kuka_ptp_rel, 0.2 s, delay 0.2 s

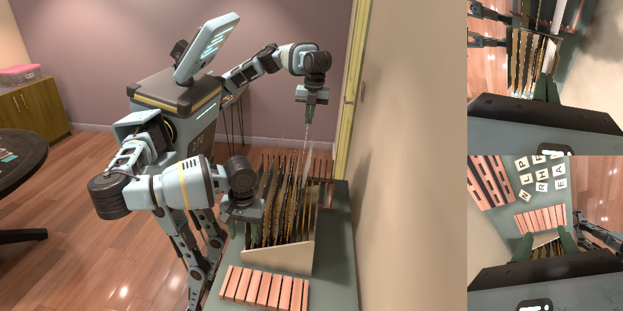R joints 115 73 -97 107 -85 93 -63, 419 -416 1075, 0 1 -100, -99 -10 -1, 50. L joints 135 6 -108 61 127 -97 -33, 510 42 1242, -6 1 -100, 99 10 -6, 2. Torso joints 496. Base. Camera 647 -994 1686, -34 80 -49, 93 36 -5

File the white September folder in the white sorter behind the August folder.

R: PTP_REL {A1 -0.01, A2 -0.11, A3 -0.01, A4 -0.06, A5 0.00, A6 0.00, A7 0.04}
L: PTP_REL {A1 -0.09, A2 0.09, A3 -0.01, A4 0.14, A5 -0.05, A6 0.10, A7 0.03}
L: GRIP(0.0)
